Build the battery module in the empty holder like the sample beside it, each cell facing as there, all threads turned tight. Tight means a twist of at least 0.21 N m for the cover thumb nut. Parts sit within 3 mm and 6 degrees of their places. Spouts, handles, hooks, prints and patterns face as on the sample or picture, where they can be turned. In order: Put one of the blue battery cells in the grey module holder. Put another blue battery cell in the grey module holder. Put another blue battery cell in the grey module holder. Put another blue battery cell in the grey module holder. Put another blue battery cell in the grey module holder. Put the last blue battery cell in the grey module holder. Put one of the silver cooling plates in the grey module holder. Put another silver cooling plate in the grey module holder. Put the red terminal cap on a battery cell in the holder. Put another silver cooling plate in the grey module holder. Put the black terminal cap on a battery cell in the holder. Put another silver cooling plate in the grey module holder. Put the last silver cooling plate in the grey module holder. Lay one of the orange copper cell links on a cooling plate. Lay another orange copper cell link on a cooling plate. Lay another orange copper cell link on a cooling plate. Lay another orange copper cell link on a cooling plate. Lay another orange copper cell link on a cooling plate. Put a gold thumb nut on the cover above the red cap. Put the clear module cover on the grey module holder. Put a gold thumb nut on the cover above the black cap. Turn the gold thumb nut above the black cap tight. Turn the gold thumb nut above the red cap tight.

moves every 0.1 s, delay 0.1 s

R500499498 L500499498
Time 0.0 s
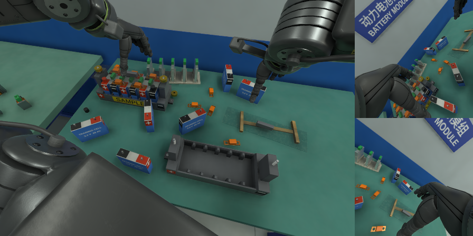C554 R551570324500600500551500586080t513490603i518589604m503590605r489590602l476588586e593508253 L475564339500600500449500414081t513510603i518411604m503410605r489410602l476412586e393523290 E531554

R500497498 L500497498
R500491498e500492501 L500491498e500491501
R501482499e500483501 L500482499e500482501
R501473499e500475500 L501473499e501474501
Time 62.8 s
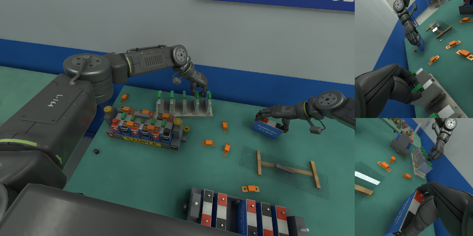C555 R594639337500600500415500553080t513484601i518596601m503594603r490589602l477586587e620563260 L522629370500600500400500501008t513471604i520450605m505451606r491466554l482467549e449566322 E512555

R497481498500499500500i500486505m500495501 L502461484500501499500r500500498l501500498e484474502
R496466496500497500500t499512503i499484505m500494501 L504465469r500500498e480474502
R493457490500493500500e506479492 L506474453500503500500r500500498l500500498e479476500
R489457482500487500500t498513503i499483505m500492501e506481491 L507481441500503500500e479477498
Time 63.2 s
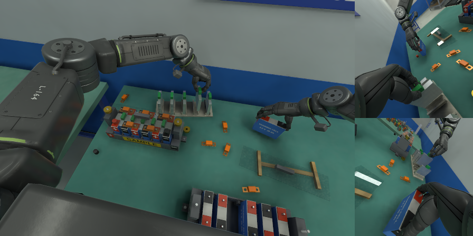C555 R593632335500600500414500551080t513486601i518596601m503595603r490589602l477586587e621561257 L524617363500600500400500502008t513470605i520450605m506451605r492466552l483467547e443558322 E512555

R486464476500482500500t499515503i499483505e505485491 L509485436500504500500r500500498l500500498e484478498
R485471473500479500500e504490492 L509488435499504500500e490480498
R484475472500478500500t499517503i500482505m501492501e503492493 L510489435499504500500m499508497r500500498l500500498e495478498
R483477472500478500500t498518503i500481505m501491501e503493493 L509489435499504500500e499476498
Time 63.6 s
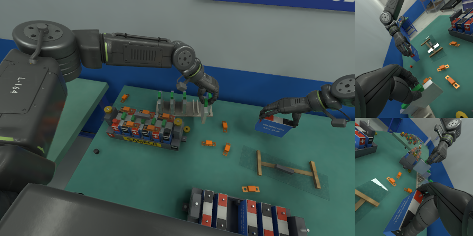C555 R590622329500600500406500535080t513486601i517596601m503594603r490589602l477586587e624555254 L527613346500600501400500506008t513470604i520450605m506451605r492467550l482467545e437550322 E512555

R483476472500478500500t498519503i499480505e502494494 L509488434500504500500
R483477471499478500500t498520504i499479506m500490502e503493495 L509488434499504500500r500499499l500499499
R483476472499478500500e501493498 L510489434499504500500
R483477472499478500500t499522504i499478506m500489502e501494498 L510489435499504500500
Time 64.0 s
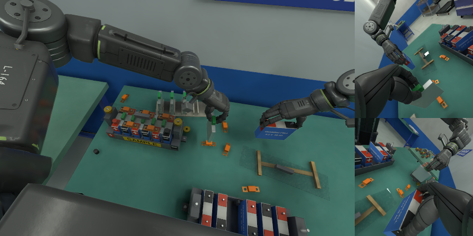C555 R584613319500600500400500506080t512486601i518596601m504595603r490589602l477586587e625553250 L531609321500600501401500511008t513470604i520450605m505451606r492466548l482466543e438540321 E512555

R484477473500478500500t500524504e501495498 L510489435500504500500
R484477472500478500500e501494498 L509489435500504500500i499506497r500499499l500499500e524486498
R484478473500479500500t500525504i499477506m500488502e500493499 L509489434499504499500e525493499
R484479475499481500500e500492500 L509490434499503499500
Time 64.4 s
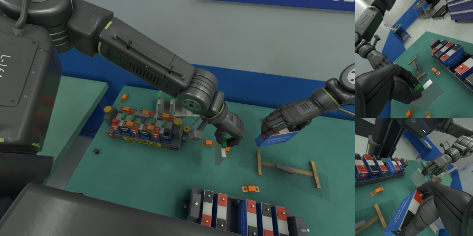C555 R579606309501600501402501480080t513486602i518596601m504595603r490589602l477586587e626550249 L535605298500600501401499516008t513470604i520450605m505451606r492465548l482465543e445531320 E512555

R487482479499484500500e499492502 L508491437499503500500
R490486485499488501500e499492502 L508494441499503500500i499506498r499499499
R494491490500493501500e499492501 L507496450499503500500
R496495495t499524504i499475506 L505498463
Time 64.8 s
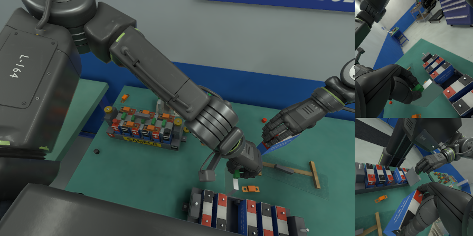C555 R575601303500600500407500462080t513486602i518596601m504595603r490589602l477586587e626548248 L538603277500600500402500519008t513470604i520450605m505451606r491464547l481465543e456531320 E512555

R497497498500499500500 L502499477
hold
L498499496
hold
